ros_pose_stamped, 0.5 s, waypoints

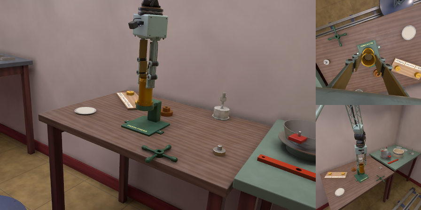R 422 -611 960, 0 0 -100, 50 87 0, 52. Camera -471 -1132 1198, 84 44 -31, 48 -87 7
pose: {position: {x: 0.4224, y: -0.6109, z: 0.9599}, orientation: {x: -0.258, y: -0.966, z: -0.002, w: 0.002}}
gripper: {position: 0.0523}

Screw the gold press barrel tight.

pose: {position: {x: 0.4229, y: -0.6113, z: 0.9598}, orientation: {x: -0.400, y: -0.916, z: 0.000, w: 0.002}}
gripper: {position: 0.0646}
